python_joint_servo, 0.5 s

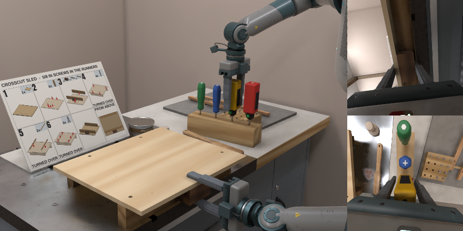R joints 66 87 -92 119 -105 68 66, 392 -514 135, 0 0 -100, -51 -86 0, 64. L joints -23 -7 -12 98 -70 25 145, 464 -29 43, 85 -53 0, 0 0 -100, 60. Torso joints 910. Base. Camera 310 1064 624, 18 -93 -32, -98 -19 1
right.servo_j([1.144, 1.512, -1.609, 2.081, -1.834, 1.186, 1.152])
right.gripper.move(0.064)
left.servo_j([-0.408, -0.129, -0.209, 1.708, -1.216, 0.434, 2.539])
left.gripper.move(0.060)
torso.move(0.910)
base.move(0.000, 0.000, 0.000)

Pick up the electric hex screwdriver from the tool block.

right.servo_j([1.141, 1.511, -1.611, 2.082, -1.838, 1.181, 1.154])
right.gripper.move(0.024)
left.servo_j([-0.407, -0.125, -0.215, 1.711, -1.222, 0.424, 2.550])
left.gripper.move(0.020)
